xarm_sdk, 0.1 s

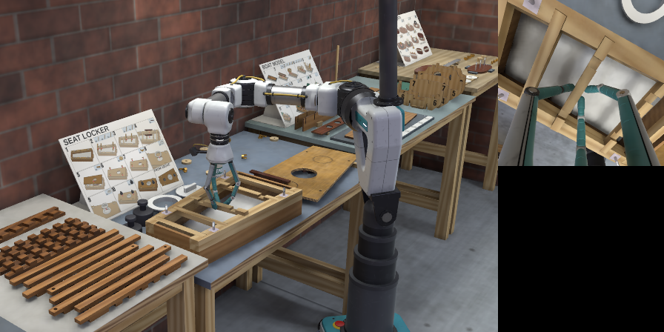R 510 -54 94, 1 1 -100, -70 -72 -2, 20, tips 0 -21 200, 11 8 199, -13 8 199. Base. Camera 700 1793 971, -14 -92 -37, -99 15 1
arm.set_servo_cartesian([510.0, -53.9, 94.2, -179.0, 0.2, -44.2])
arm.set_gripper_position(99)
arm.move_thumb(0.0, -21.3, 199.7)
arm.move_index(11.2, 7.8, 199.1)
arm.move_middle(-12.7, 7.9, 198.5)
base.move(0.0, 0.0, 0.0)

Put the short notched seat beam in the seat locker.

arm.set_servo_cartesian([509.6, -54.2, 86.5, -179.1, 0.1, -44.2])
arm.set_gripper_position(29)
arm.move_thumb(0.0, -15.4, 197.8)
arm.move_index(9.7, 3.3, 198.0)
arm.move_middle(-11.2, 5.3, 198.2)
base.move(0.1, 0.1, 0.0)
